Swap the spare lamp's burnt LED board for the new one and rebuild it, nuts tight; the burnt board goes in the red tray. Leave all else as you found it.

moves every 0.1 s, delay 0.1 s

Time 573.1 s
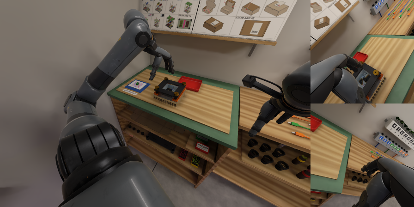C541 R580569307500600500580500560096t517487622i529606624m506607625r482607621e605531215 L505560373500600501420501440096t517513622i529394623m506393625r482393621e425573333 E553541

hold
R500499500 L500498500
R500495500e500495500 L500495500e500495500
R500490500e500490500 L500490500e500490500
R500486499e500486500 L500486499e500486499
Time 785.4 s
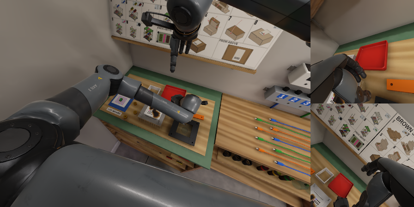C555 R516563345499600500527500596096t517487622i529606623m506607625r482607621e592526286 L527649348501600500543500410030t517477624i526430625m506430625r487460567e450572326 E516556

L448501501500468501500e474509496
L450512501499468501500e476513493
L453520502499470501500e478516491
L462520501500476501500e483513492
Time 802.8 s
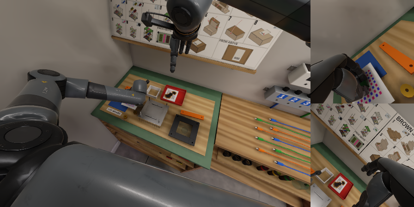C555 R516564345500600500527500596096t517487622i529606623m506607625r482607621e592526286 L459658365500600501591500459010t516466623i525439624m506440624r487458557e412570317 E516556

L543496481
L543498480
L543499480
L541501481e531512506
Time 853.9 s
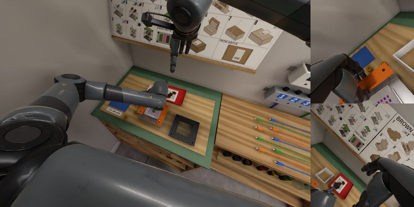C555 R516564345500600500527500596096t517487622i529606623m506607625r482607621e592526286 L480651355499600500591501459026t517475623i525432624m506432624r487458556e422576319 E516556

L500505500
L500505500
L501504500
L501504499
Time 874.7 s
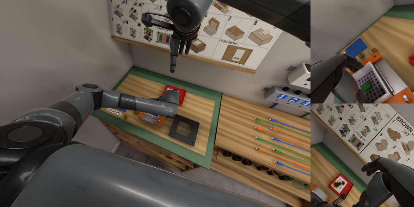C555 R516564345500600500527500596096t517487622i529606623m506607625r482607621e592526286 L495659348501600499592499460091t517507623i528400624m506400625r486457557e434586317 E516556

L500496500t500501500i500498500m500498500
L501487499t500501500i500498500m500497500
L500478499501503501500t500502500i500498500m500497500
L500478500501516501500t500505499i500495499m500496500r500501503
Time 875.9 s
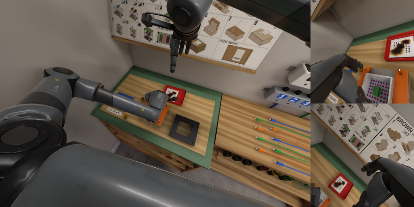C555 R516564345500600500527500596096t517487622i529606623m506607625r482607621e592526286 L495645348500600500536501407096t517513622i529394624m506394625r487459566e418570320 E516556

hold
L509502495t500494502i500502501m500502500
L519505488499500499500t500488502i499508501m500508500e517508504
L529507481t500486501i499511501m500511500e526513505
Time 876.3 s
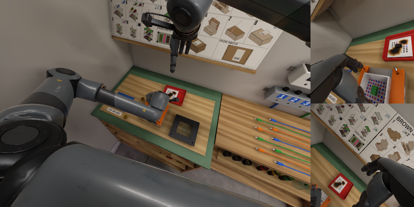C555 R516564345500600500527500596096t517487622i529606623m506607625r482607621e592526286 L499646346500600500536500407093t517507624i529398625m506397625r487459566e421572320 E516556

L537508477t500489500i499512500m500511500e535517505
L540510475t500491500i499511500m500512500e540520502
L540510475t500489500i499511500m500512500e541520499
L539511474500499500500t500487500i499512500m500512500e542519496
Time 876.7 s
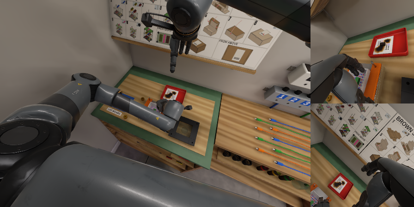C555 R516564345500600500527500596096t517487622i529606623m506607625r482607621e592526286 L516650335500600499536499407063t517492624i527413625m506412625r487459566e437580321 E516556

L539510475i499510500m500511500e542517494
L540510475t500497500i500501500m500502500e542515491
L540510475t500502500i500501500m500502500e541513488
L539511475t500502500i500501500e540512485
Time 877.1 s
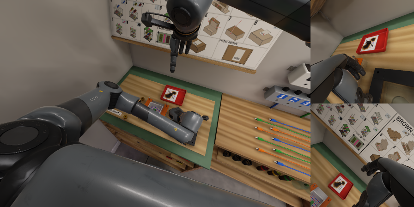C555 R516564345500600500527500596096t517487622i529606623m506607625r482607621e592526286 L534655324500600499537499407048t517485624i527420625m506420625r487459566e457587317 E516556

L534513478t500497499i500504499m500504499e536510484
L522516486t500498500i500502500m500503500e524508487
L509518494t500498500i500501500e511507491
L502512498t500494500i500503500m500503500r500500499
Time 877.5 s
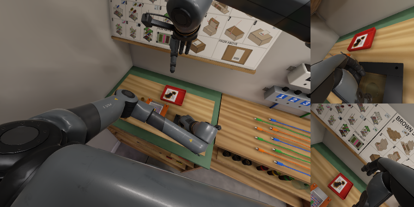C555 R516564345499600500527500596096t517487622i529606623m506607625r482607621e592527286 L544662318500600499537500407043t517484624i526423625m506424625r487459566e468591312 E516556

Lt500498500i500501500m500501500r500501500
Lt500501500m500499500
Lt500502500i500499500r500500501
Lm500499500
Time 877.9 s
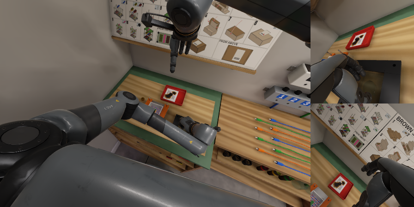C555 R516564345500600500527500596096t517487622i529606623m506607625r482607621e592527286 L544663317500600499537499407041t517482624i526425625m506424625r487460566e468591311 E516556

L500502500501500500500
L500504500
L500505500
L500506500
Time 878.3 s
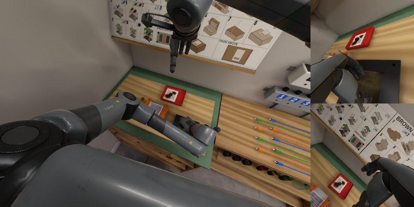C555 R516564345500600500527500596096t517487622i529606623m506607625r482607621e592527286 L544665317500600500537500407042t517482624i526424625m506424625r487460567e468592311 E516556

L500506500
L500505500
L500505500
L500505500
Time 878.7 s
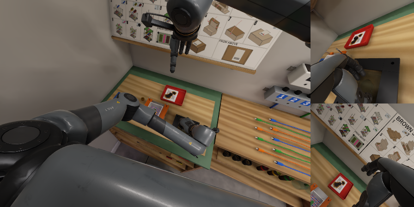C555 R516564345500600500527500596096t517487622i529606623m506607625r482607621e592527286 L544667317500600500537500407042t517482624i526424625m506424625r487460567e469592310 E516556

L500505500
L500505499
L500505499
L500505500
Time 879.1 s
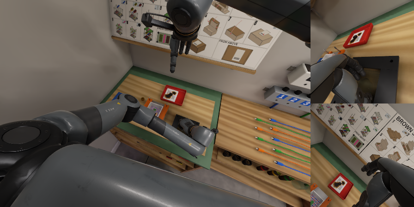C555 R516564345500600500527500596096t517487622i529606623m506607625r482607621e592527286 L544670317500600500537500407042t517482624i526424625m506424625r487460567e469593309 E516556

hold
L500500500
hold
hold
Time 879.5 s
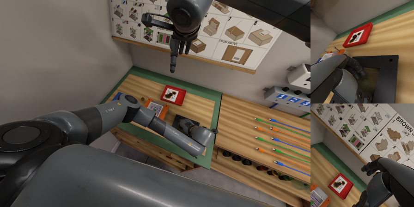C555 R516564345500600500527500596096t517487622i529606623m506607625r482607621e592527286 L544670317500600500537500407042t517482624i526424625m506424625r487460567e469593309 E516556

hold
L499500500
Lt500501500
Lt500496500i500503500m500504500
Lt500490500i499509500m500510500
Lt500488500i499512500m500512500
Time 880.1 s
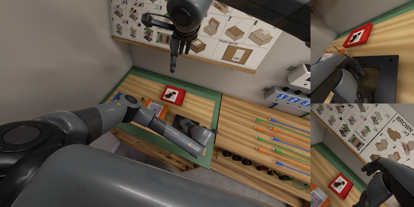C555 R516564345500600500527500596096t517487622i529606623m506607625r482607621e592527286 L544670317500600500537500407041t517482624i526425625m506425625r487460567e469593309 E516556

Lt500498500i500499500m500500499
Lt501487497i500502499m500504498r500500498
Lt502476493i499508497m500509496r500500497
Lt503472491i499513497m500513495r500500497
Lm500514495r500500497
Lt503472491i499515496m500516494r500500497
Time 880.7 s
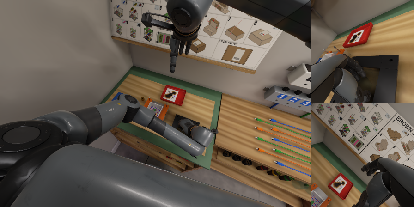C555 R516564345499600500527500596096t517487622i529606623m506607625r482607621e592527286 L544670317500600500537500407032t517477623i526429625m506428625r487460564e469593309 E516556

Lr500500497
Lr500500497
L500499501
L500495502m500516495r500499497
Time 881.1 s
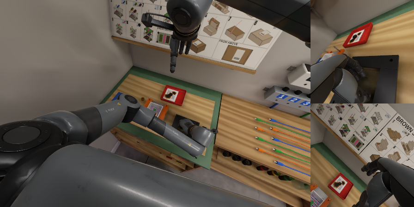C555 R516564345500600500527500596096t517487622i529606623m506607625r482607621e592527286 L544670317500600500537500407031t517477623i526429624m506428624r487460560e469593309 E516556

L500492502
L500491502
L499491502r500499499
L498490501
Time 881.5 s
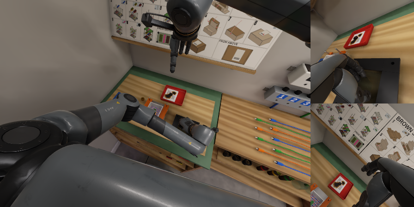C555 R516564345499600500527500596096t517487622i529606623m506607625r482607621e592527286 L544667318500600500537500407031t517477623i526429624m506429625r487459558e468592310 E516556

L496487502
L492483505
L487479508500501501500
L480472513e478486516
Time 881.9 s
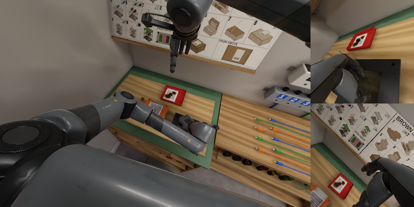C555 R516564345499600500527500596096t517487622i529606623m506607625r482607621e592527286 L541660320500600500537500407031t517477623i526429624m506429625r487458557e463590313 E516556

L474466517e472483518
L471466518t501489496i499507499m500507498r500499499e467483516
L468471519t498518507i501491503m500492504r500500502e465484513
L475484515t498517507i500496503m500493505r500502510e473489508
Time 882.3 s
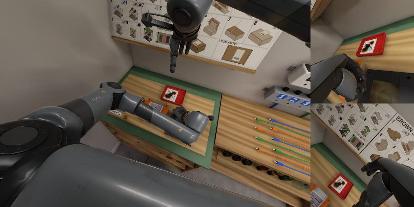C555 R516564345499600500527500596096t517487622i529606623m506607625r482607621e592527286 L530646327500600500536500407000t519452617i525441622m506445620r486457557e449583321 E516556

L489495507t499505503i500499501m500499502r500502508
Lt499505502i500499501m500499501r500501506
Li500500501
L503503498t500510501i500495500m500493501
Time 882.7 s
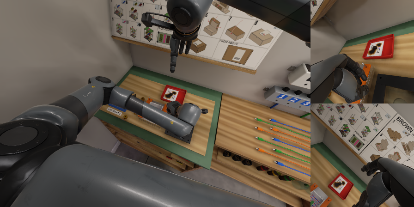C555 R516564345500600500527500596096t517487622i529606623m506607625r482607621e592526286 L525643330500600500536500407011t517466623i525437624m506439624r487460566e446581321 E516556

L507508495t500512501i501491500m500489501r500500501
L513515491t500513500i501488500m500487500
L519522487500499500500
L522526485
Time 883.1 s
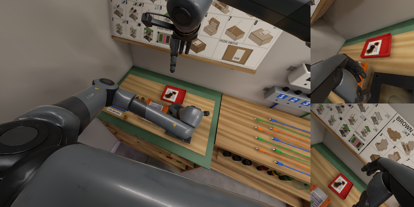C555 R516564345500600500527500596096t517487622i529606623m506607625r482607621e592526286 L529648327499600500536500407037t516479624i526426625m506426625r487460567e453585319 E516556

L521528486500499499500m500499500
L516526489e519509490
L508521495
L501514499
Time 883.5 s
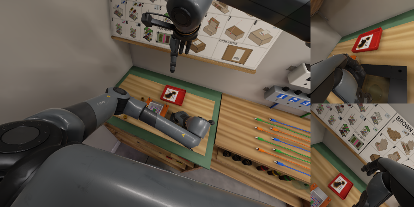C555 R516564345500600500527500596096t517487622i529606623m506607625r482607621e592526286 L537660322500600500538500407042t516482624i526424625m506424624r487460567e461590314 E516556

L499507500500500500500
hold
hold
hold
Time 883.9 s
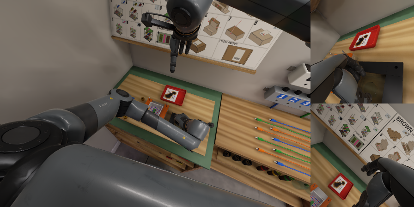C555 R516564345500600500527500596096t517487622i529606623m506607625r482607621e592526286 L537663322500600500538500407042t516482624i526424625m506424624r487460567e461591314 E516556

L501501499
L502501498
L501503499
L500504500
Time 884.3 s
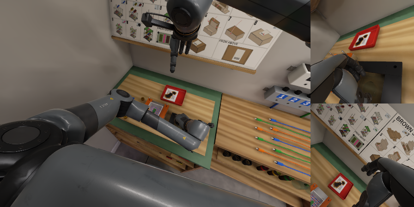C555 R516564345500600500527500596096t517487622i529606623m506607625r482607621e592526286 L538663322500600500538500407042t516482624i526424625m506424624r487460567e462591313 E516556

L500505500
L500505500
L500504500
L500504500
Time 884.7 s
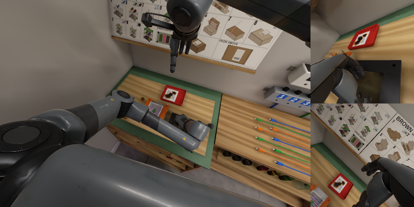C555 R516564345500600500527500596096t517487622i529606623m506607625r482607621e592526286 L538665322500600500538500407042t516482624i526424625m506424624r487460567e462592313 E516556

L500505499
L500505499
L500504500
L500504500
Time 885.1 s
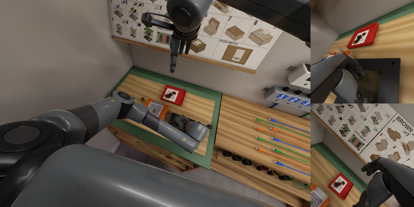C555 R516564345500600500527500596096t517487622i529606623m506607625r482607621e592526286 L538668322500600500538500407042t516482624i526424625m506424624r487460567e462593312 E516556

L500505500
L500505500
L500505500
L500504500
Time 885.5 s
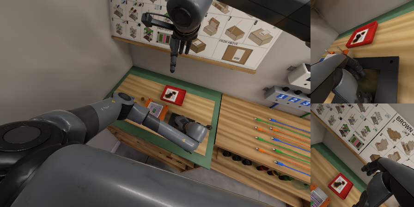C555 R516564345500600500527500596096t517487622i529606623m506607625r482607621e592526286 L538670322500600500538500407042t516482624i526424625m506424624r487460567e463593311 E516556

L500500500
Lt501500500
hold
hold
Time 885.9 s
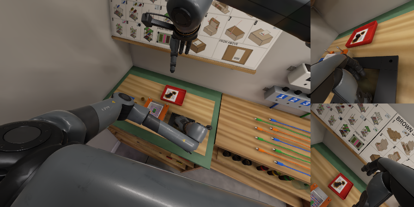C555 R516564345500600500527500596096t517487622i529606623m506607625r482607621e592526286 L538670322500600500538500407042t517482624i526424625m506424624r487460567e463593311 E516556

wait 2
Lt500498500i500503500m500502500
Lt500492500i499508500m500508500
L499500500500499500500t500488500i499512500m500512500
Lt500497500i500504500m500503500
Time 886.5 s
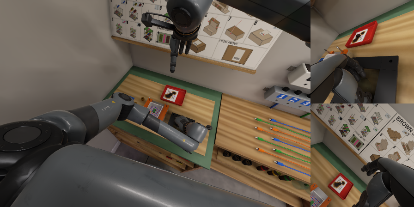C555 R516564345500600500527500596096t517487622i529606623m506607625r482607621e592526286 L538670322500600500538500408034t517480624i526430625m506429625r487460567e463593311 E516556

Lt501487497i500504499m500504498r500500498
Lt502475493i499508497m500508496r500500497
Lt503471491i499511496m500511495r500500497
Lt503470491i499515496m500515495r500500497
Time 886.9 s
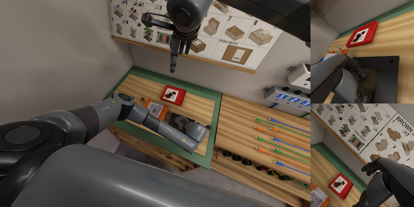C555 R516564345500600500527500596096t517487622i529606623m506607625r482607621e592526286 L538670322500600500538500408032t517477623i526430625m506428624r487460564e463593311 E516556

Li499516496m500516495r500500497
Lt503472491r500500497
Lr500500497
hold
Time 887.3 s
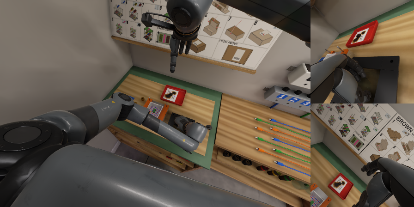C555 R516564345500600500527500596096t517487622i529606623m506607625r482607621e592526286 L538670322500600500538500408031t517477623i526430625m506429625r487459561e463593311 E516556

L501498500t503471491i499515496r500499497
L501495501500501499500
L500494501500503499500
L500496501500504500500r500499499
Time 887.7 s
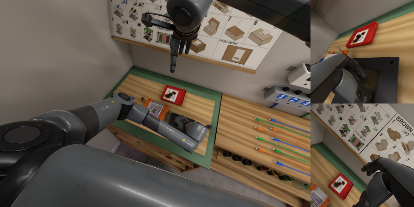C555 R516564345499600500527500596096t517487622i529606623m506607625r482607621e592526286 L538668322501600500537500407031t517477624i526430625m506429625r487459557e462593312 E516556

L500498500500503500500
hold
hold
L500496500
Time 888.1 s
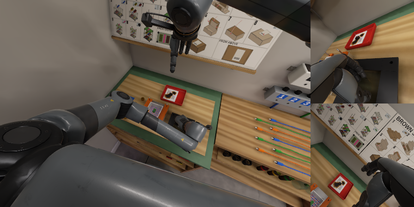C555 R516564345500600500527500596096t517487622i529606623m506607625r482607621e592526286 L538668322501600500534500406031t517477624i526430625m506429625r486458557e461592312 E516556

L500492500500500501500
L500490500
L500488500
L498485502
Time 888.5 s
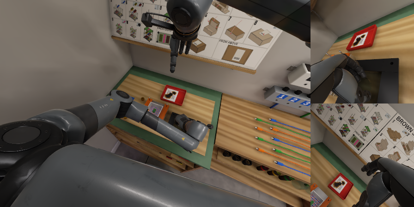C555 R516564345499600500527500596096t517487622i529606623m506607625r482607621e592526286 L538664322500600500534500406031t517477624i526430625m506429625r486458557e461591313 E516556

L496482503
L491474505e489488511
L486465509
L481460512
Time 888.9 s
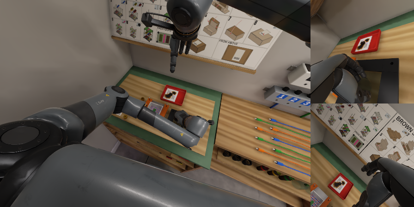C555 R516564345499600500527500596096t517487622i529606623m506607625r482607621e592526286 L534652325500600500534500406031t517477624i526430625m506429625r486458557e456587318 E516556

L477461515500501500500
L469474520e466482511
L461490525e459483507
L457498527e456484503
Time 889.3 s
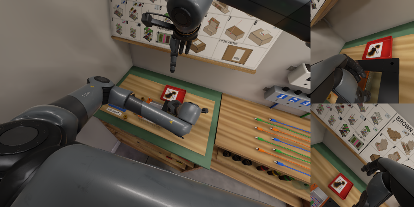C555 R516564345499600500527500596096t517487622i529606623m506607625r482607621e592526286 L521641333500600500533500406031t517477624i526430625m506429625r486458557e440580322 E516556

L457500528500501501500
L458501527
L461502525
L469506519e472488494
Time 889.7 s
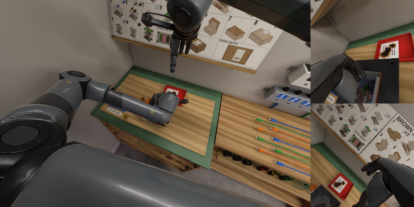C555 R516564345499600500527500596096t517487622i529606623m506607625r482607621e592526286 L502642345500600500532500405031t517477624i526430625m506429625r486458557e422573320 E516556

L479508513500500500500
L490506507
hold
L500500500
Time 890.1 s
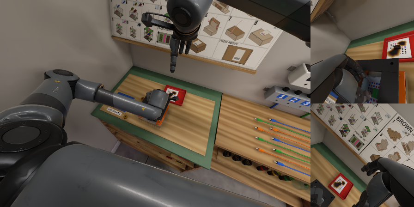C555 R516564345500600500527500596096t517487622i529606623m506607625r482607621e592526286 L496644349500600500532500405031t517477624i526430625m506429625r486458557e417571319 E516556

hold
hold
L500500498500501500500
L500501497
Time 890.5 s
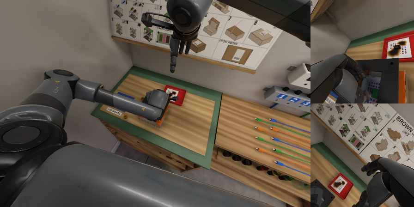C555 R516564345500600500527500596096t517487622i529606623m506607625r482607621e592526286 L496644349500600500531500405031t517477624i526430625m506429625r486458557e417571319 E516556

L500501498
L500502499
L500502500
L500502500
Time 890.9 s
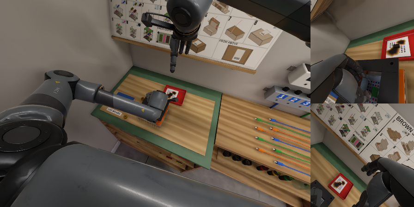C555 R516564345500600500527500596096t517487622i529606623m506607625r482607621e592526286 L496646348499600500531500405031t517477624i526430625m506429625r486458557e417572319 E516556

L500502501
L499503501
L499503500
L500503499
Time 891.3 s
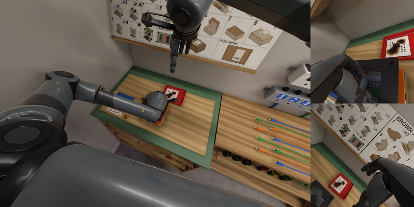C555 R516564345500600500527500596096t517487622i529606623m506607625r482607621e592526286 L496647349499600500531500405031t517477624i526430625m506429625r486458557e417573318 E516556

L501504499
L501504500
L500504500
L500504499
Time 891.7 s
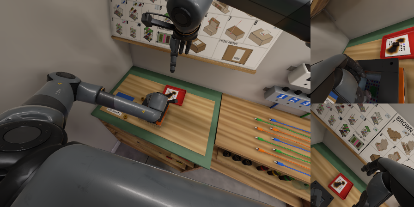C555 R516564345500600500527500596096t517487622i529606623m506607625r482607621e592526286 L496649349500600500531500405031t517477624i526430625m506429625r486458557e418574318 E516556

L500503499
hold
hold
hold
L499504500
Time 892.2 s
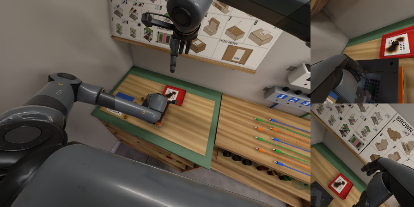C555 R516564345500600500527500596096t517487622i529606623m506607625r482607621e592526286 L496650348500600500531500405031t517477624i526430625m506429625r486458557e418574318 E516556

L499509500500500499500
L499510500
L500507500
L500503500
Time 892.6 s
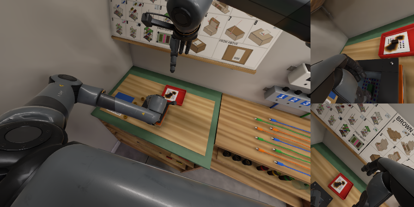C555 R516564345500600500527500596096t517487622i529606623m506607625r482607621e592526286 L496654348500600500531500405031t517477624i526430625m506429625r486458557e418576317 E516556

hold
hold
Le499505497
L501500500e496519488
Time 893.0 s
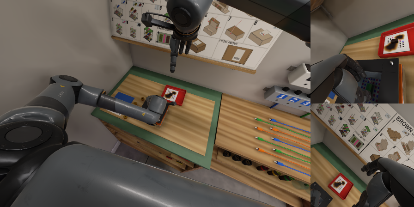C555 R516564345500600500527500596096t517487622i529606623m506607625r482607621e592526286 L496654349500600500531500405031t517477624i526430625m506429625r486458557e418577317 E516556

Le494531479
Le495534475
Le498534473
L500499500e501534471
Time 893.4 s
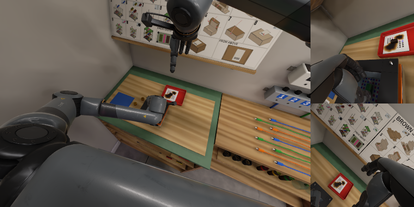C555 R516564345499600500527500596096t517487622i529606623m506607625r482607621e592526286 L496654349500600500531500405031t517477624i526430625m506429625r486458557e416591306 E516556

L501499500e504533470
Le507531469
Le509529468
L500499500e512528466
